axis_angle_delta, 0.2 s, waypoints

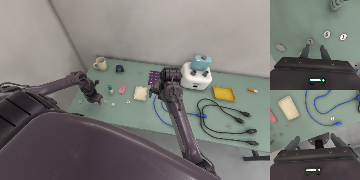R 442 43 235, 0 0 -100, 0 -100 0, 110. L 324 455 36, 0 0 -100, 10 -99 0, 38. Base. Camera 116 35 799, 48 25 -84, 46 -89 0

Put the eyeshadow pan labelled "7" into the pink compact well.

right position: 0.0 0.1 0.0; rotation: 0.60 -0.80 0.03 0.1
left position: 0.4 1.5 -1.0; rotation: -0.17 -0.22 -0.96 0.4
base: 0.0 0.0 0.0
